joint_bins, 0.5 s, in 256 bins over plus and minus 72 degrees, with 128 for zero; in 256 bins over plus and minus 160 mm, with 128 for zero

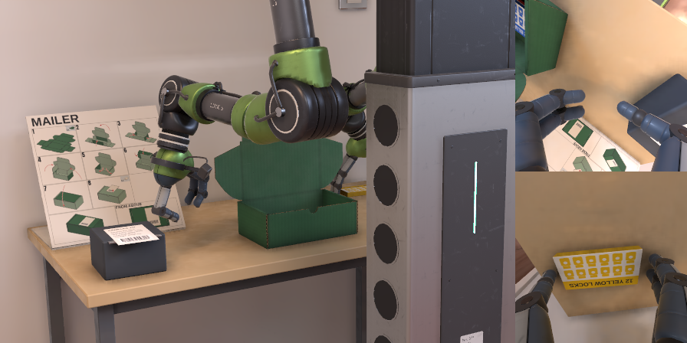R joints 3 29 42 -43 -71 -71, 631 -322 14, 12 -1 -99, 9 100 1, 126, tips 0 -74 145, 12 74 146, -12 73 146. L joints 13 -21 116 -19 -94 -74, 355 272 88, 27 -28 -92, -41 83 -37, 40, tips 0 29 130, 12 -28 131, -12 -28 130. Torso joints 730. Base. Camera -1144 843 492, 88 -43 -20, -44 -90 -3

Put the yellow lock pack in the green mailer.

128 128 128 128 128 128 234 128 134 128 128 122 128 128 120 128 128 128 128 128 128 128 81 128 128 128 128 128 128 128 128 128 128 128 128 128
